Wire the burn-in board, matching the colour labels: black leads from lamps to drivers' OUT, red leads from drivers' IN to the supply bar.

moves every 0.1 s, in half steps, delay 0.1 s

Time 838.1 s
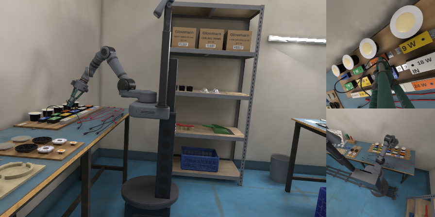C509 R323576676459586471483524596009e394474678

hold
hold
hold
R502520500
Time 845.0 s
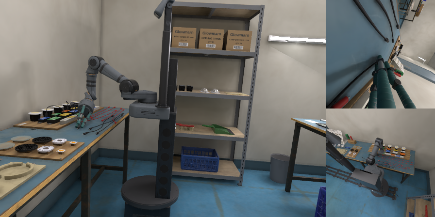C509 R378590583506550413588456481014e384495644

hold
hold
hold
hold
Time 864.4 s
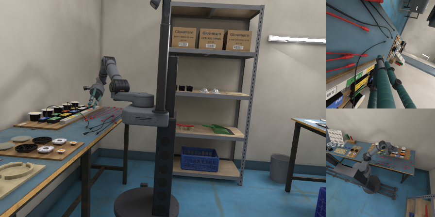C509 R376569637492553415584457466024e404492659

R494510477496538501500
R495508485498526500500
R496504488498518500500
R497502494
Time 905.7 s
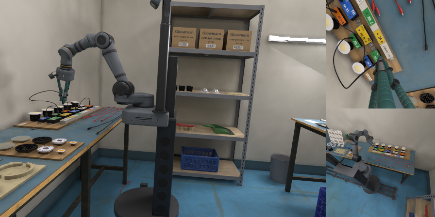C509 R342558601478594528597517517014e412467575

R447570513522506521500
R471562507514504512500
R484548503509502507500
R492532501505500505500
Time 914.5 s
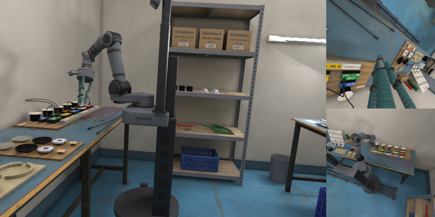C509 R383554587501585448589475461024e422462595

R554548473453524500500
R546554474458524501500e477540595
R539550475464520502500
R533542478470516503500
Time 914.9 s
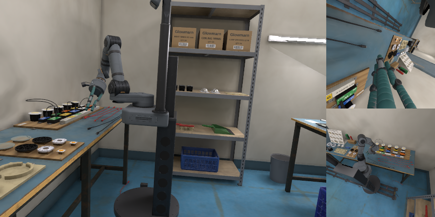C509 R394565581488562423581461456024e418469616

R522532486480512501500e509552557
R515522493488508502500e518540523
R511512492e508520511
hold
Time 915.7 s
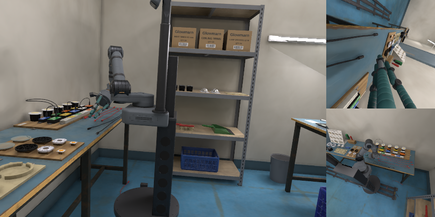C509 R399571578480550416578457455024e419478625

R495512505
R488536514500502500500
R483552519
R483560519500504500500
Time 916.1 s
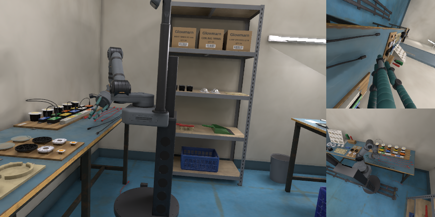C509 R397577580479550416578457455024e416484631

R488556514
R493544509502502500500
R497532505
R500522502
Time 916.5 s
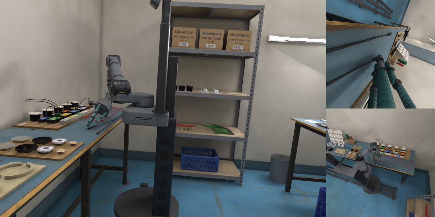C509 R394588582478549416578456454024e414493638

R500512500
hold
hold
R500510500504500499490
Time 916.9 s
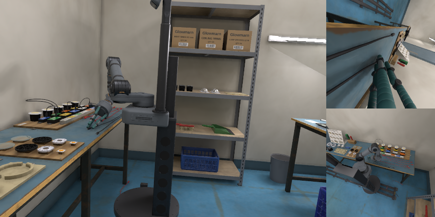C509 R394589582478549416577456454024e413494639

R500510500504500499490
R500510500504500499490
R500508500502500500478
hold
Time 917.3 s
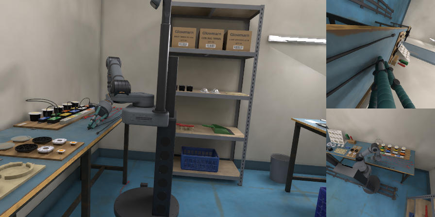C509 R395590582478549416577456454012e414495639

hold
hold
hold
R498488502506498499500
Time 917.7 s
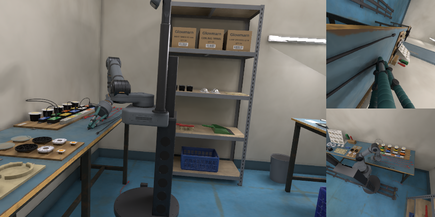C509 R395590582478549416577456454010e414495639

R495464509512496498500
R489434520519492495500
R480410538529488493500
R474406551537484494500
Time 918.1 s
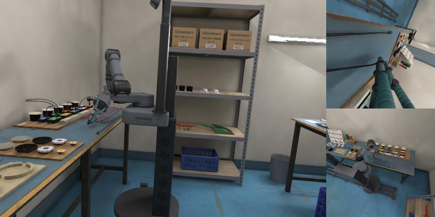C509 R392577587484564424578461451010e415476622

R467414560541480493500
R462430565544478495500
R454440568544478497500
R449448569544478499500
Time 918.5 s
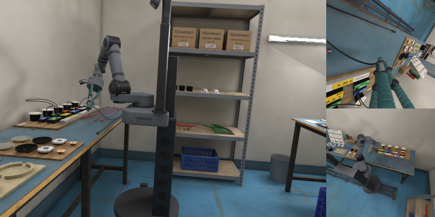C509 R384560602498586449585475454010e418464602

R445458570547480500500
R436468569547480504500
R432474566548478506500
R428482565548478506500
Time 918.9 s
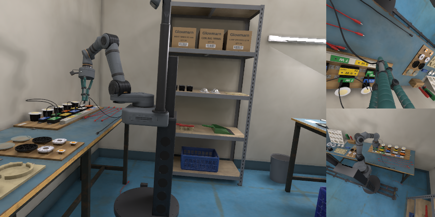C509 R373553615502597478591489461010e416464598

R421490562548478510500
R416502558547478513500e475518474
R414512555547478515500
R415528548547478517500
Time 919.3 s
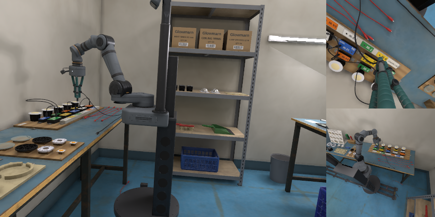C509 R353552629495599517597508478010e409467592

R414548546548476519500
R427564536539480518500
R447570523527486514500
R466566514518490509500
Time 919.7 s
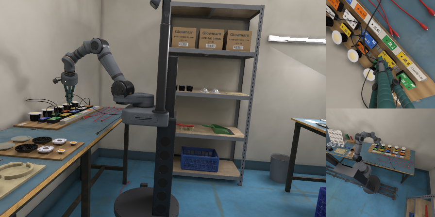C509 R337565637481589542597523496010e402474588

R483552507509494507500
R492532503505496503500
R498514500502498502500
hold
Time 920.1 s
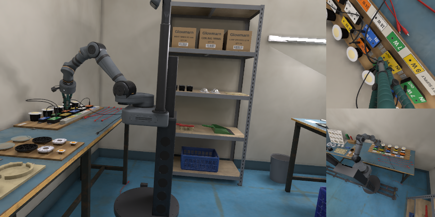C509 R335572638477586545597526500010e400478588

hold
hold
hold
hold
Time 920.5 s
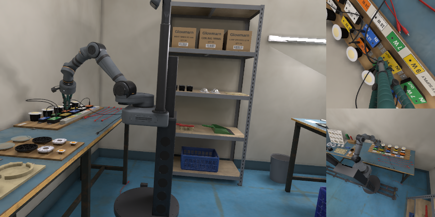C509 R335572638477586545597526500010e400478588

hold
R499506496500500498500
R499510492499500496500
R497510496
R499510504
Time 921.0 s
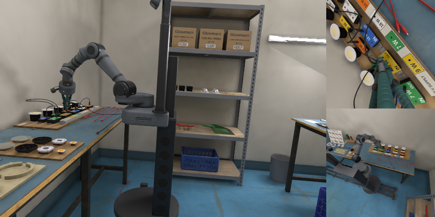C509 R335574637478587545597524500010e398479588

R501510508
R503510508
R500510502
R500512498
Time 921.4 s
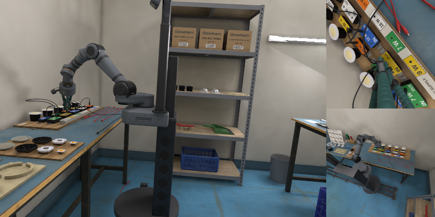C509 R335575638478586545597525500010e398480588

hold
hold
hold
R500526500
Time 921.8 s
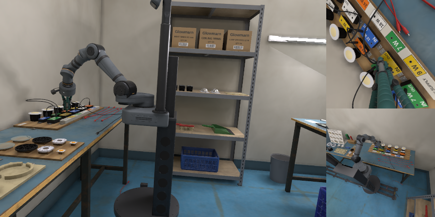C509 R335575638478586546597525500010e398480588

R502538502
R502536502
R502530502
R500516502
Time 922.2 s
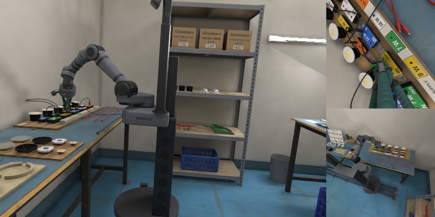C509 R335577638476585547596526501009e398482588

R500502500
R500500500
hold
hold
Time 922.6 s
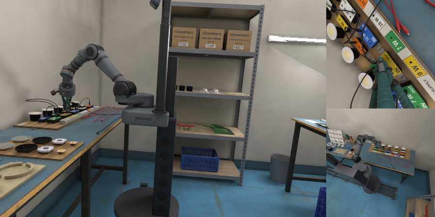C509 R335577638478587545597524500009e397481588

R500500500500500500514
hold
hold
hold
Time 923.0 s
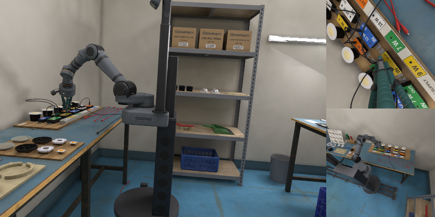C509 R335577638478587545597524500023e397481589

hold
hold
R506488497500498498500
R515466491495494497500
R531438491489486494500
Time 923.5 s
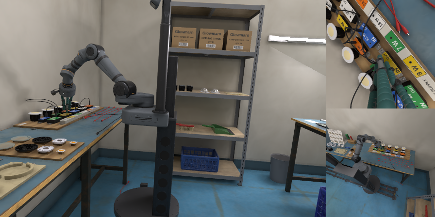C509 R336575638478587544597523501023e399478588

R550416498482478489500
R564414508477470484500
R568428521472464480500
R570450531472464476500
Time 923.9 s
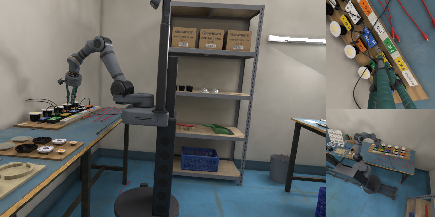C509 R347558638480594528597516517023e412466594

R573466539473462474500
R576480544475462474500
R581488550477462471500
R580494554481462469500
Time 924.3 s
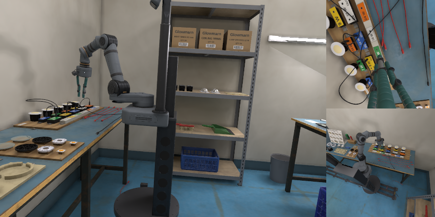C509 R361551645490599509592506539023e413464604

R576502556482462466500
R575508561484462466500
R572512565486462466500
R568516568490464465500
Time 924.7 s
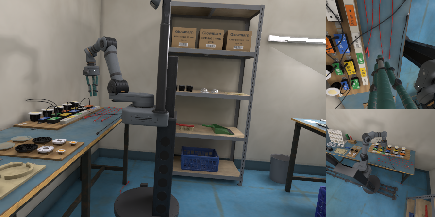C509 R380551659516599495574491567023e407467624

R564518569494464464500
R560520569496462466500
R558522571498462466500e468532540
R554526572502462465500
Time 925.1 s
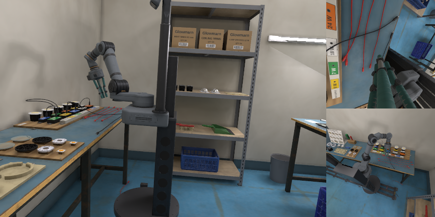C509 R394555675542591499548479585023e401474636

R548528571504462465500
R543530576507462466500
R539532579509462466500
R535532577513462467500
